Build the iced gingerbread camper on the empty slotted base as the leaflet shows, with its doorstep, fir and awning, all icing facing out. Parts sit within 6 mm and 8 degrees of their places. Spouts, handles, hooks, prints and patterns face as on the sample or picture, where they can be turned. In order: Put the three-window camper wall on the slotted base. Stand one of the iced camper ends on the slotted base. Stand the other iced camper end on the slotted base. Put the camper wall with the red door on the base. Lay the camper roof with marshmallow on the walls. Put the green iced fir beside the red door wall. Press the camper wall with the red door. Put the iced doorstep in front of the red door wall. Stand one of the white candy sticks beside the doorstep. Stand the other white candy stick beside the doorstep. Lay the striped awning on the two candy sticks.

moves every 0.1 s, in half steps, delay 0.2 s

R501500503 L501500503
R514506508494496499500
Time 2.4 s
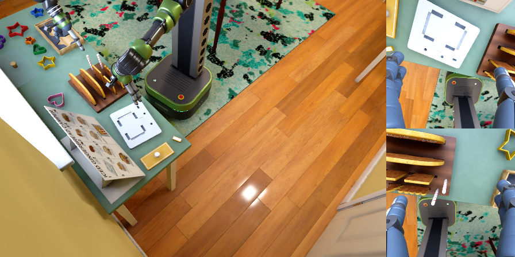C561 R364732486499600498415500553126t500425646i512574647m488574647e404672565 L439731415497600495419500559126t500575645i512426647m488426647e495657481

R535514516486492496500
R562524530476484493500
R586528539467478490500
R603532550460474488500
R616536555457472486500
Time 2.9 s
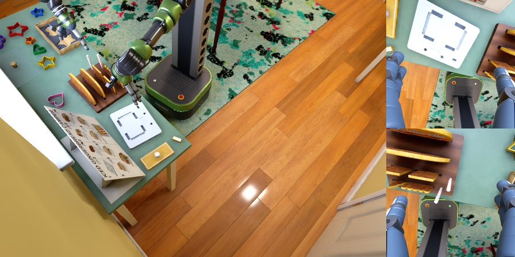C561 R369734488501599490413506548126t500425646i512574647m488574647e407675569 L438732415497600496419500559126t500575645i512426647m488426647e495657481

R621536558454472487500
R623536559453472486500
R623532559453472486500
R624532562454474487500
R624530562454474487500
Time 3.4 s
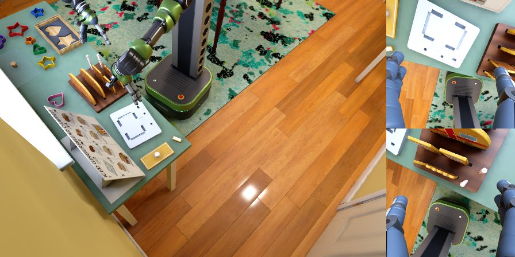C561 R393740498514592462407525526126t500425646i512574647m488574647e423687588 L439731415497600496419500559126t500575645i512426647m488426647e495656481

R626528563456474488500
R626526563456474488500
R627524561455476490500
R624524562455476490500
R624522562456478488500
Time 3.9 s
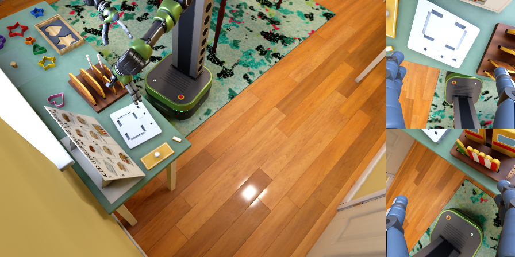C561 R418745510530575440407536499126t500425646i512574647m488574647e438690606 L439731415497600496419500559126t500575645i512426647m488426647e495656481

R623522564456478488500
R624520565458478489500
R624520565457478491500
R623518566457478491500
R617516565457478491500
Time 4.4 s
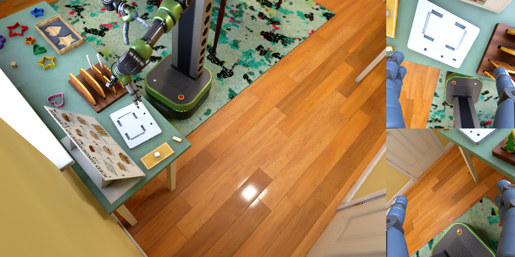C561 R443749521544552427412539474126t500425646i512574647m488574647e448689619 L439731415497600495419500559126t500575645i512426647m488426647e495656481

R609514563459478490500
R595510556466482491500
R578510549472484493500
R554506534480488495500
R530504520
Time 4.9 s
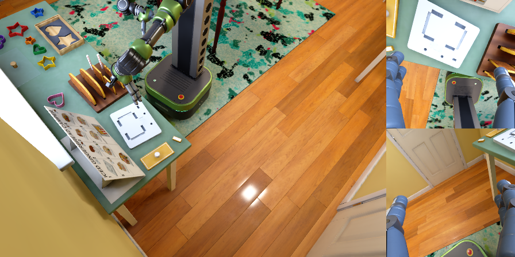C561 R465751533557528423419534452126t500425646i512574647m488574647e449688627 L439731415497600495419500559126t500575645i512426647m488426647e495656481

hold
hold
hold
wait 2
R501502503
R501504503
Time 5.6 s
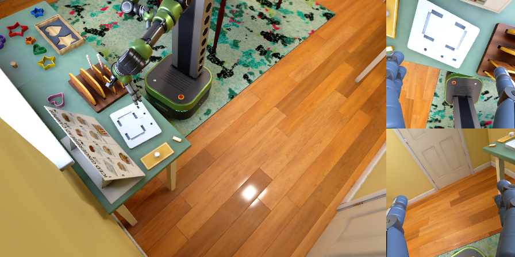C561 R470751536561522424422532446126t500425646i512574647m488574647e448688628 L439731415497600495419500559126t500575645i512426647m488426647e495656481

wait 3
B500501499
B500504494
B501510485
B503517475
B504524465
